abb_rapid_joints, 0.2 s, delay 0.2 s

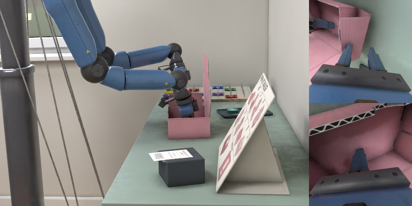R joints -21 16 69 14 -65 20, 549 17 18, 25 33 -91, 1 94 34, 0. L joints 18 13 85 33 -96 -12, 531 237 98, 17 -51 -84, 1 85 -52, 43. Torso joints 762. Base. Camera 434 -1919 517, -2 98 -20, 100 1 -4
T_ROB_R: MoveAbsJ [-21.0,15.6,69.0,14.2,-64.6,20.0], vmax, fine, tool0;
T_ROB_R: g_MoveTo 0.0;
T_ROB_L: MoveAbsJ [18.2,12.8,84.6,32.9,-96.2,-11.9], vmax, fine, tool0;
T_ROB_L: g_MoveTo 43.4;
Set_torso [761.8];
Set_base [0.0,0.0,0.0];

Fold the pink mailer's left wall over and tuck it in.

T_ROB_R: MoveAbsJ [-21.2,16.1,66.8,14.4,-63.0,19.8], vmax, fine, tool0;
T_ROB_R: g_MoveTo 4.2;
T_ROB_L: MoveAbsJ [15.2,10.5,83.6,39.0,-90.6,-9.9], vmax, fine, tool0;
T_ROB_L: g_MoveTo 63.4;
Set_base [0.1,-0.1,0.0];
